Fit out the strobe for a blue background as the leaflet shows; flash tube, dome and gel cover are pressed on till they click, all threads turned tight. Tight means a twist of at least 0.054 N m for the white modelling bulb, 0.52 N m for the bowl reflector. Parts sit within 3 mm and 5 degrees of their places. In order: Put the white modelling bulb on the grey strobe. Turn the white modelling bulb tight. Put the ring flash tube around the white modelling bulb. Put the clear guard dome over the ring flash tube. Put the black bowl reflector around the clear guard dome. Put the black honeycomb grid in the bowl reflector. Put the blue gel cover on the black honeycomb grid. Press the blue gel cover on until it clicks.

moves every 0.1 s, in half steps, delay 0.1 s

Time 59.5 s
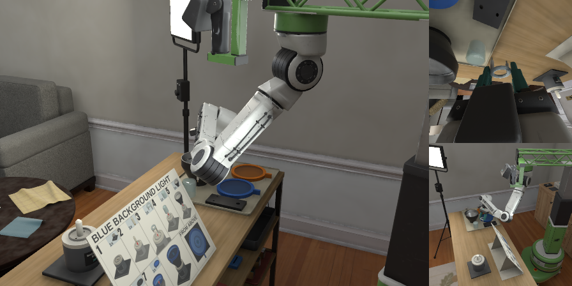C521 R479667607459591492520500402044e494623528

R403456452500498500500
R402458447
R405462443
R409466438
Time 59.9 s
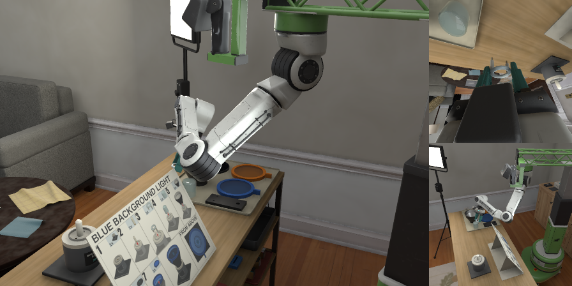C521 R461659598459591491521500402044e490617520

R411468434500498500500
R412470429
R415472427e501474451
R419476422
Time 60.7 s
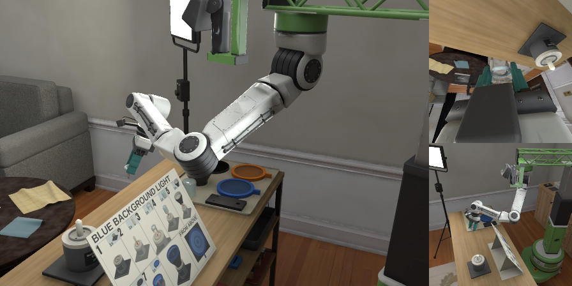C521 R426648567460591491522500402044e488604499

R437492402499498503500
R442494399
R446498397
R452502395
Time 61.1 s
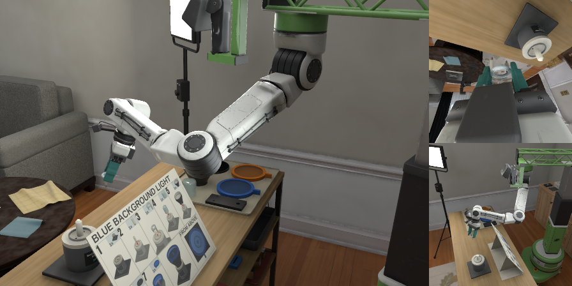C521 R412646547459591490523500403044e491600491

R458508393500498500500
R464512392
R469518396
R480524415
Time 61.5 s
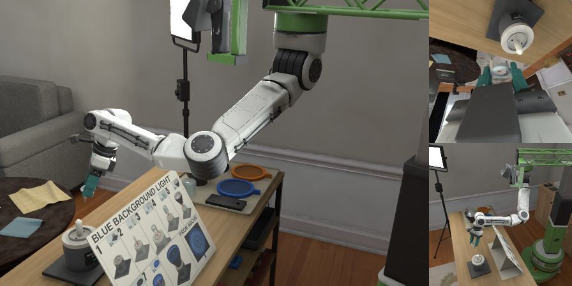C521 R402648522460591490524500403044e497598482

R490528442
R497518471
R499506491
R500500500
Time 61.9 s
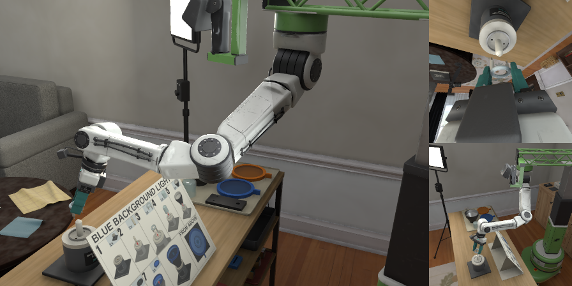C521 R400653511459591490524500403044e499599481

hold
hold
R500510500
R500524500
R501538502
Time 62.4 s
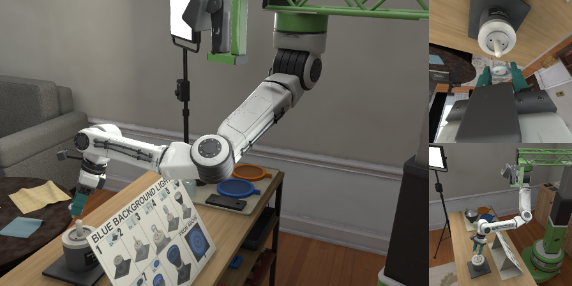C521 R400654511460591490524500403044e499599481

R501544502
R500546500
R500542500
R500532500
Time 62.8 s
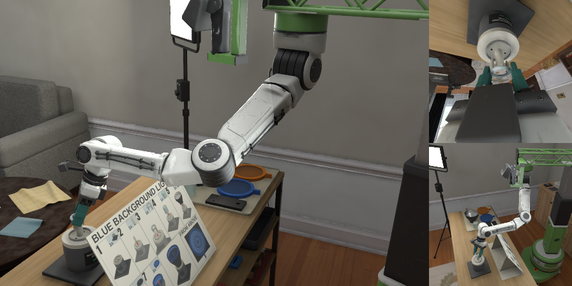C521 R400665511460591490524500403044e500603484

R500522500
hold
hold
hold
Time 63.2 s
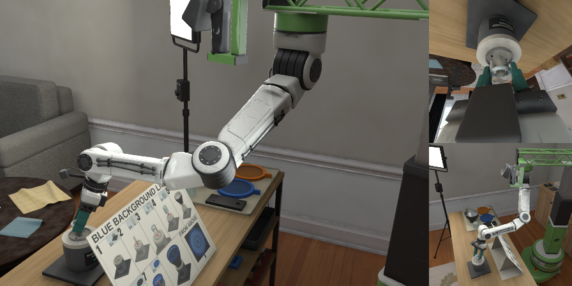C521 R400668511460591490524500403044e500605485

hold
R500500500
R500502500
R500504500
R501506502
R501508502
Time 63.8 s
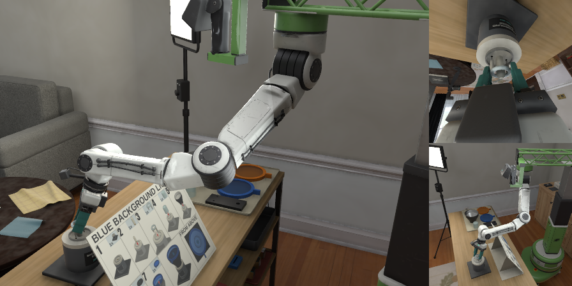C521 R400669511460591490524500403044e500605485

R502508499
R502508499
R500498500
hold
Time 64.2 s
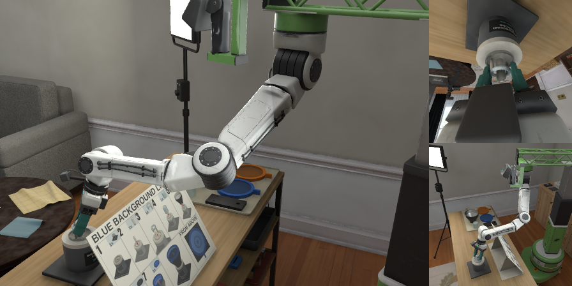C521 R400670511459591490524500403044e500605485

hold
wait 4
R502496499
hold
R500502500
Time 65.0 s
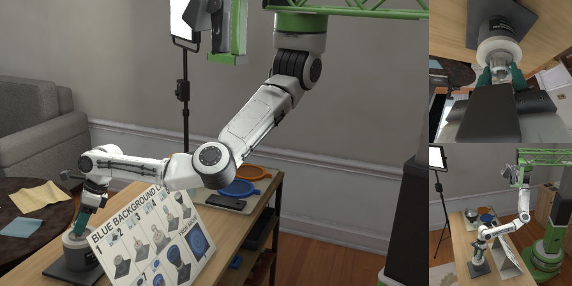C521 R400669511459591490524500403044e500605485

R500506500
R500506500
R502506499
R500506500
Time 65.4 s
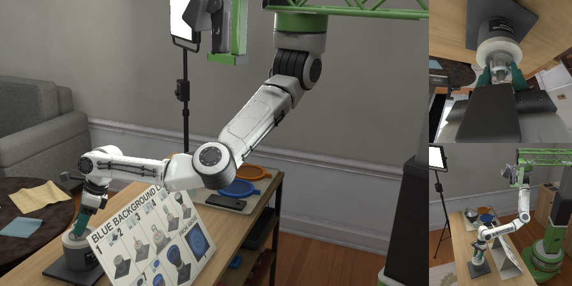C521 R400670511459591490524500403044e500606485

R500508500
R500506500
R500500500
hold
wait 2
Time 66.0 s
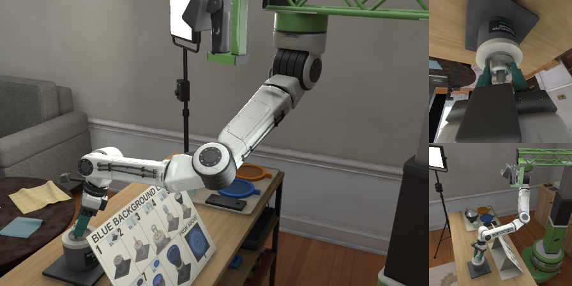C521 R400671511459591490524500403044e500606486

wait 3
R501504502
R501508502
R501514502
R502518499
R502520499
R502522499
R500522500
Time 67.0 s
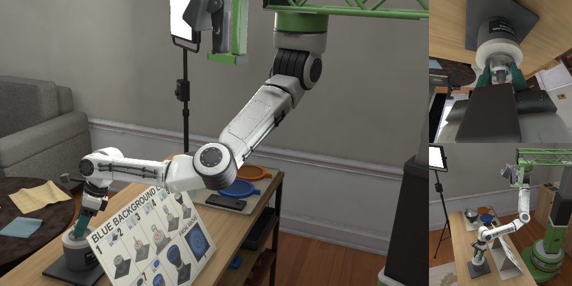C521 R400671511459590490524500403044e500606486

R500520500
R500512500
R502504499
R502500499
R502496499
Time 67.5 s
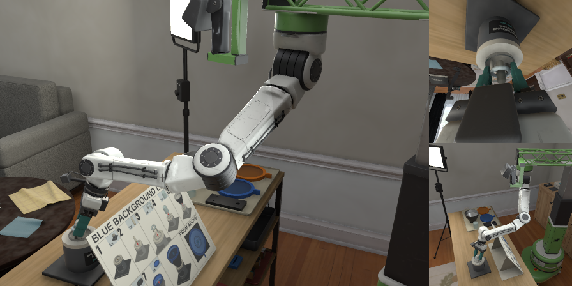C521 R400671511459591490524500403044e500606486

hold
hold
hold
hold
hold
R500498500
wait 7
R500500500500500500512
hold
hold
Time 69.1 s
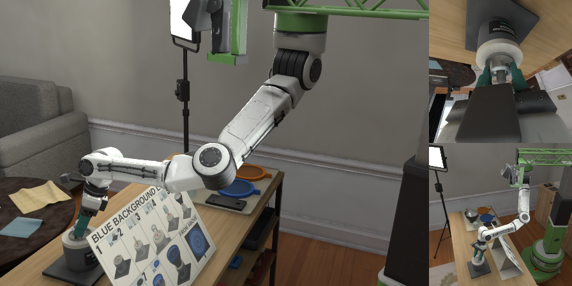C521 R400671511459591490524500403044e500606486

hold
hold
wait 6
R503500501
hold
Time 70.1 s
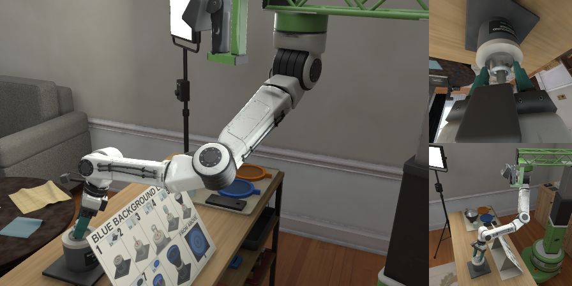C521 R400671511459591490524500403056e500606486

hold
R500496500
R500472500
R502446503499500498526
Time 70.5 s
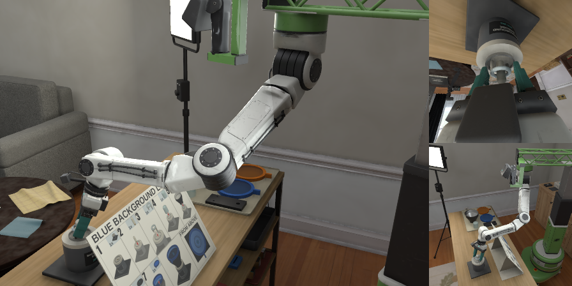C521 R400671511459591490524500403056e500606486

R514426522499504498500
R529424548501508497500
R549448578498520494500
R565480601498532489500
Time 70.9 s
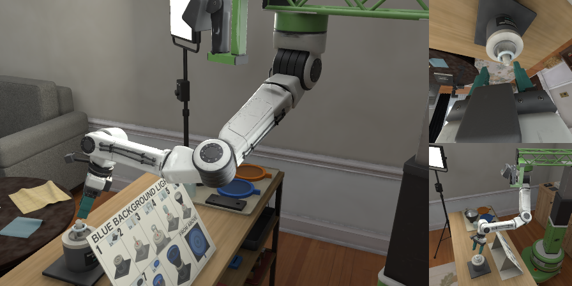C521 R406656520460592492517499402064e500602482

R573502613499542488500
R574508614499548488500
R574514614501550490500
R575518616501550490500
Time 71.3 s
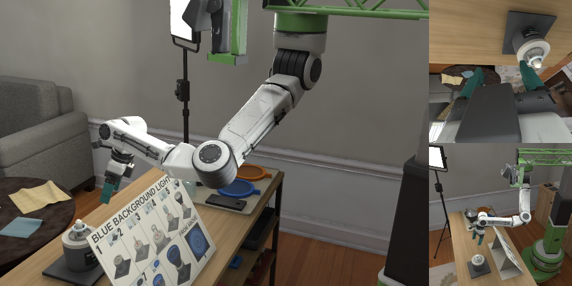C521 R421657544467594503485498401082e500604484

R574520614502550492500
R573520613501552494500
R573522613503552498500
R573524613506550498500
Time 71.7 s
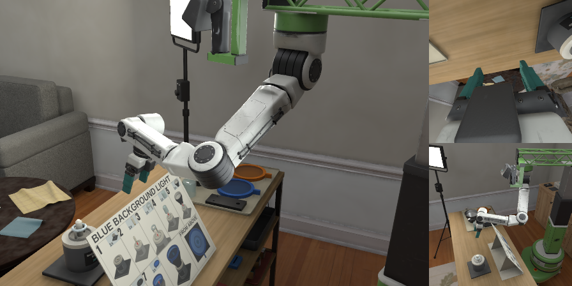C521 R436661567474595515450499413082e498607490

R573524613506550498500e469492530
R571524611506550501500e446462531
R570524609507550503500e433446537
R571528611509550503500e426438551
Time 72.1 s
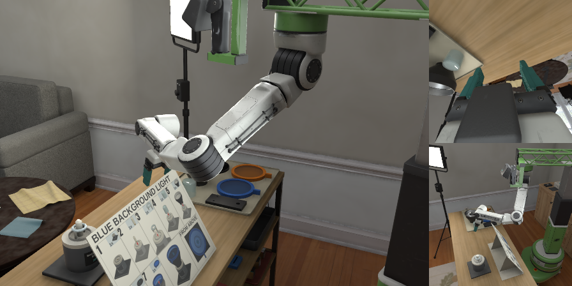C521 R451667591481594527422502437082e488602497

R570530609511550505500e424432567
R569532608509548506500e424430589
R568534606509542506500e432436608
R565538601509534506500e457472605
